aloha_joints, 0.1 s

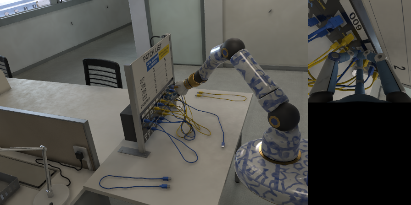R joints 34 45 -5 91 -77 -32 115, 677 -320 186, 83 -3 -56, 25 -87 42, 4, tips 0 -13 145, 2 1 139, -12 8 145. Torso joints 563. Base. Camera 69 1019 938, 41 -78 -47, -91 -41 -12
[0.589, 0.790, -0.091, 1.588, -1.338, -0.560, 2.014, 0.03, 0.000, -0.013, 0.145, 0.002, 0.001, 0.139, -0.012, 0.008, 0.145, 0.563, 0.000, 0.000, 0.000]

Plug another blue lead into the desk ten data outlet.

[0.583, 0.805, -0.089, 1.562, -1.347, -0.552, 2.031, 0.04, -0.001, 0.008, 0.132, -0.007, -0.006, 0.133, 0.010, -0.012, 0.126, 0.563, 0.000, 0.000, 0.000]
